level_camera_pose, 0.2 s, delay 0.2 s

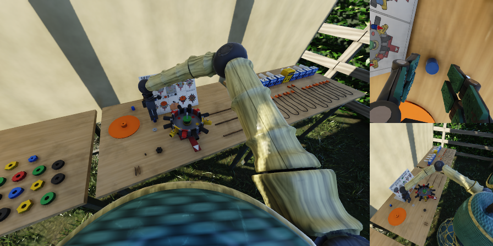R -228 626 641, 0 100 -1, 37 -1 -93, 48. Base. Head -4 48. Camera 1492, 0 74 67, 100 0 0
R443656410500600499537499407048 B500500500 E500500

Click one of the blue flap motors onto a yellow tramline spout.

R443658410500600500537500407048
